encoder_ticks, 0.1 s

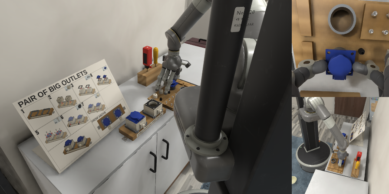R joints 14 60 28 89 -49 45 -116, 670 89 45, 0 0 -100, -71 70 0, 48, tips 0 -37 161, 30 103 173, 0 34 163, -30 96 176. Torso joints 780. Base. Camera -335 336 674, 81 -8 -58, -10 -99 -1
2203,2733,2365,3066,1488,2563,732,48,0,-37,161,30,103,173,0,34,163,-30,96,176,780,0,0,2048

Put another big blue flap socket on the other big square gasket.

2208,2707,2372,3078,1495,2580,728,33,0,-33,159,30,108,170,0,28,161,-30,95,176,780,0,0,2048
